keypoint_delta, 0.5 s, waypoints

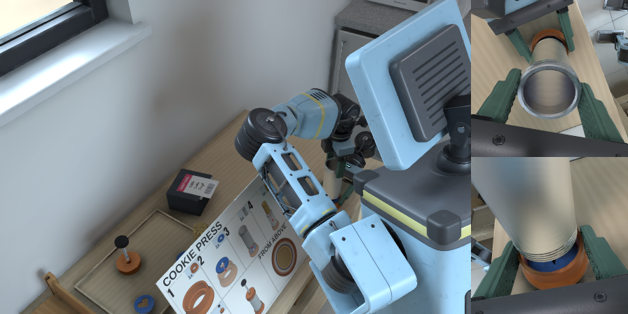R 247 1102 999, -61 39 -69, -75 0 66, 64. L 246 970 998, 0 100 1, 25 1 -97, 59. Base. Camera 1130, -3 68 74, 100 5 0

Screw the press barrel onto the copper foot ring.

R500500500493500507508500494 L500519500497500509501500490 B500500500
